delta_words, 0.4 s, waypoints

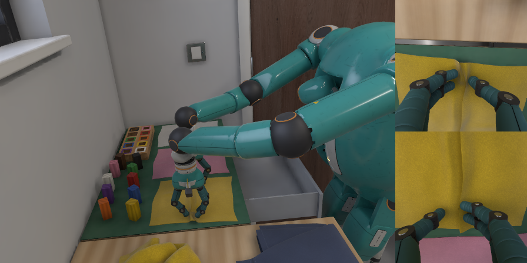R -75 598 923, -2 100 1, -100 -2 -2, 27, tips 0 -35 145, 12 6 146, -12 10 146. L -72 597 761, 2 100 0, -100 2 -2, 19, tips 0 21 146, 12 -13 147, -12 -18 147. Base. Camera 1415, -4 41 91, 100 10 0

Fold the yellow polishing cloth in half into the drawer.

R left 1 down 3 tipaway 0 close 27t500522495i500485494m500485495 L left 1 down 4 near 1 tipaway 0 close 8t500495498i500505498m500503498 B500500500
